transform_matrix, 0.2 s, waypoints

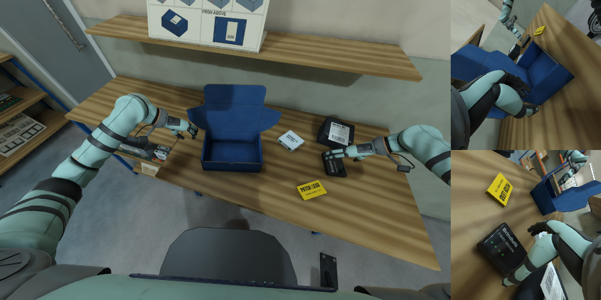R 467 -441 838, 22 -1 -97, 8 100 0, 81, tips 13 -16 100, 18 95 101, 3 95 102. L 490 173 912, 19 -8 -98, -14 98 -10, 28, tips 13 -19 104, 18 -60 106, 3 -59 105. Base. Head 3 49. Camera 131 4 1364, 56 4 -83, 6 -100 -1
right matrix: -0.972 0.076 0.222 0.467 0.075 0.997 -0.013 -0.441 -0.223 0.004 -0.975 0.838; gripper: 0.081; thumb: 0.013 -0.016 0.100; index: 0.018 0.095 0.101; middle: 0.003 0.095 0.102
left matrix: -0.973 -0.139 0.186 0.490 -0.155 0.985 -0.078 0.173 -0.173 -0.104 -0.979 0.912; gripper: 0.028; thumb: 0.013 -0.019 0.104; index: 0.018 -0.060 0.106; middle: 0.003 -0.059 0.105
base: 0.000 0.000 0.000
head: 0.056 0.855

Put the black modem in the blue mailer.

right matrix: -0.970 0.096 0.224 0.467 0.094 0.995 -0.020 -0.443 -0.224 0.002 -0.974 0.808; thumb: 0.014 -0.016 0.100; middle: 0.004 0.095 0.102
left matrix: -0.973 -0.139 0.186 0.490 -0.155 0.985 -0.078 0.173 -0.173 -0.105 -0.979 0.911; thumb: 0.012 -0.019 0.104; middle: 0.003 -0.060 0.105
